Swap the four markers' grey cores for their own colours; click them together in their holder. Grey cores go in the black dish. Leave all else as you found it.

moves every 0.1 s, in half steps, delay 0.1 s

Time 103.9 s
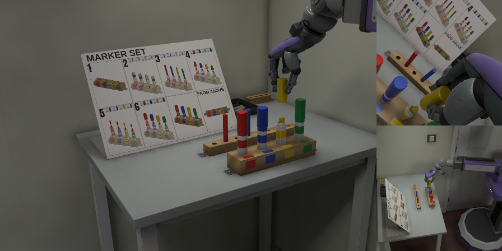C520 R552556481500600500444500583016t515532621i524564623m506564622r492529564l483531557e576505435

R501532498
R501524498
R501520498
R501516498
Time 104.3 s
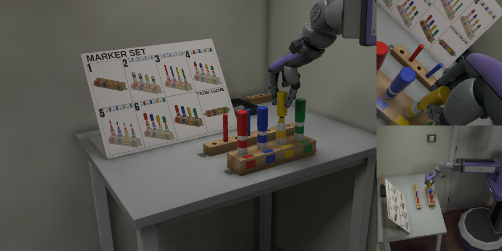C520 R552564480500600500444500583016t515532621i524564623m506563622r492529564l483531557e576511435

R501514498
R503514499
R502514501
R502512501
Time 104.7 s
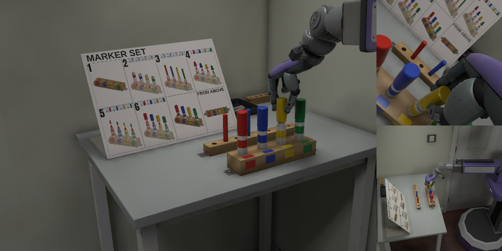C520 R552567480500600500444500583016t515532621i524564623m506564622r492529564l483531557e576514435

R501506498
hold
hold
hold
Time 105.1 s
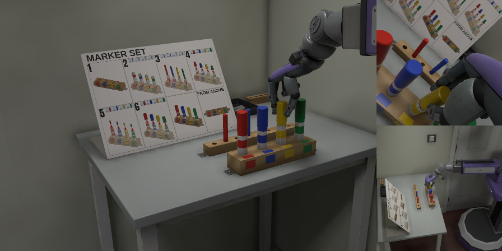C520 R552569480500600500444500583016t515532621i524564623m506564622r492529564l483531557e576516435

R500504500t503531485i497482495m500483492
R500512500t504533483i497481494m500482491
R501516498
R503518499
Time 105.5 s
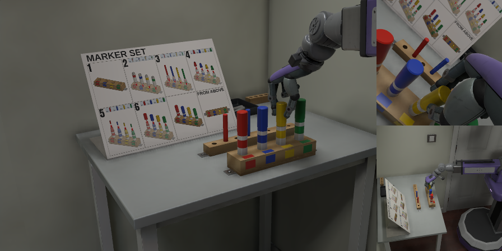C520 R552570480500600500444500583016t515532622i524563623m508563622r492529564l483531557e576516435

R503524499
R502528501t505534482i497483494m497483492
R500530500
hold
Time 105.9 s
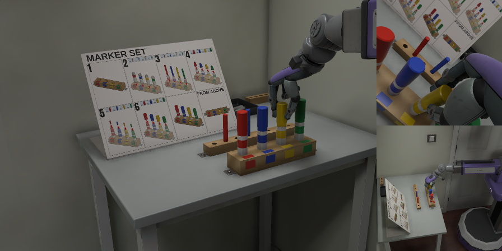C520 R552571480500600501444499583015t515532621i525562622m507563622r492529564l483531557e576518435

R501512498
R503502499
R502494501
R500486500
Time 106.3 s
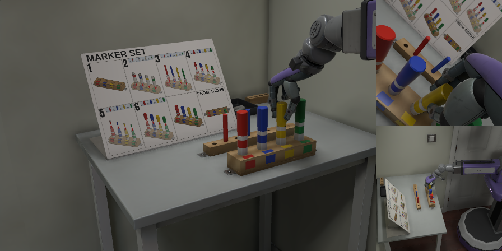C520 R552571480500600500444500583015t515532621i525563622m506563622r492529564l483531557e576518435

R500480500
R501480498
R503486499
hold
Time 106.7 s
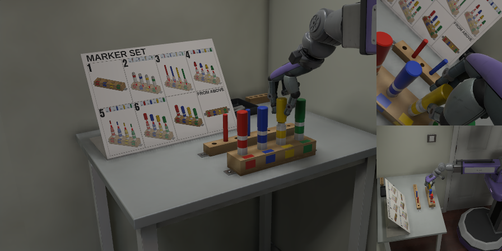C520 R552568480500600500444500583015t515532621i525563622m506563622r492529564l483531557e576515435

hold
hold
R500506500
R500512500
hold
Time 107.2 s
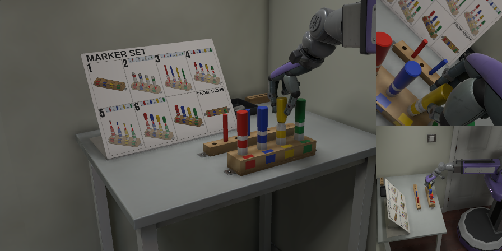C520 R552568481500600500444500583015t515532621i525563622m506563622r492529564l483531557e576515435

hold
hold
R501502498t502518493i498491498m500491497r500500499
R501506498t500499500i500499500m500499500r500500501l500500501
R501506498i500501500m500501500r499500500l500500499
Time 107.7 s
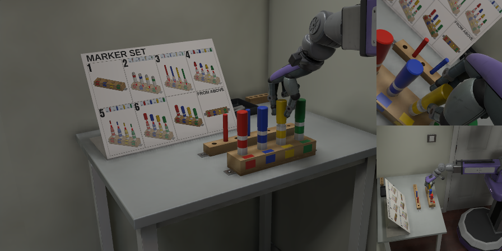C520 R552570480500600500444500583016t515532621i525564623m506564622r493529564l483531557e576516435

R503506499t500501500i500499500m500499500r500500499l500500499
Rt500502500i500499500m500500499r500500499l501500500
Rt500501499i500500499l500500501
Rt500498499i500504499m500504499
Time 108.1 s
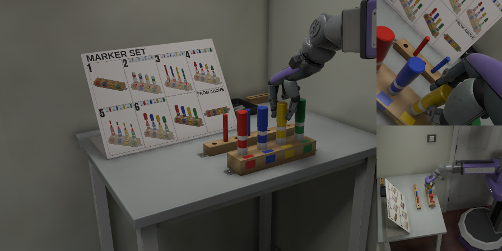C520 R552571480500600500444500583020t514530622i525564623m506565622r492529564l483531556e576517435

Rt501492499i499509499m500509500r500500503l500500502
Rt501492500i499509500m500509500l500499506
R500494500t500496501i499505501m501504501r499501509l500500510
R500472500i499500501m501500501l500500506
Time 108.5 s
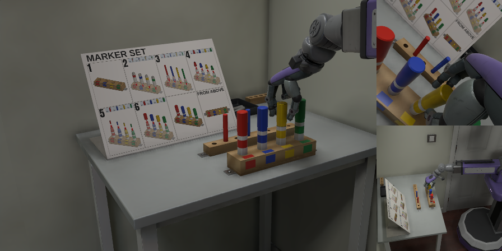C520 R552571480500600500444500583035t515523621i525573622m506573622r492529568l483530560e576517435

R500448500i499498501m500498501r499501504l500502508
R501438498r500501503
R501442498i500499500m500499500r500501503l500501505
R501464498r500501502
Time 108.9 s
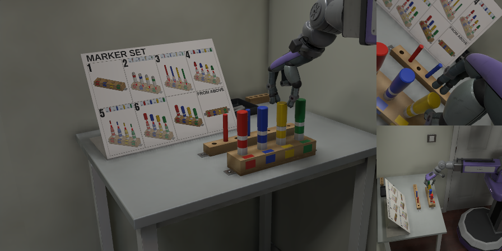C520 R552561480500600500444500583034t515523622i524572623m506572623r492530576l482532568e576510435

R500486500l500501502
R500498500
Rt500501500i500496500m500498500
Rt500505500i500493500m500495500
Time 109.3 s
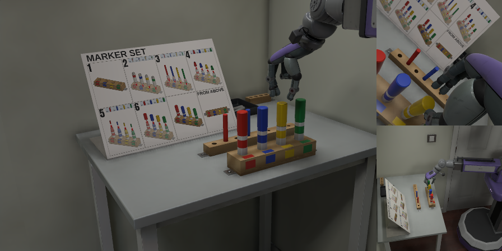C520 R552558480500600500444500583033t515523622i524571623m506572623r492531578l482532570e576507435

Ri500493500m500495500
Rt500505500i500493499m500495500
Rt500504500i500493499m500495500
Rt500504500m500495500
